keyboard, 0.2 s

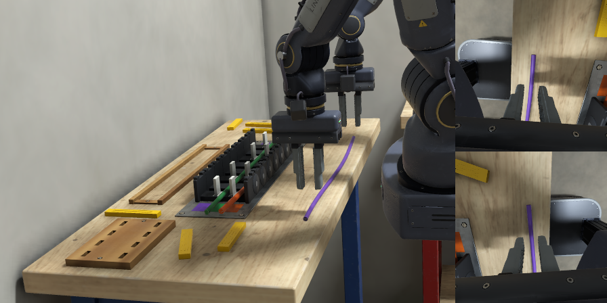R 256 365 1607, 0 100 0, 97 0 -25, 20. L 111 366 1166, 0 100 0, -95 0 31, 20. Base. Camera 421, -2 25 97, 100 8 0

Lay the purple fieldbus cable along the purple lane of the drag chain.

R> f17 L> a1 f17
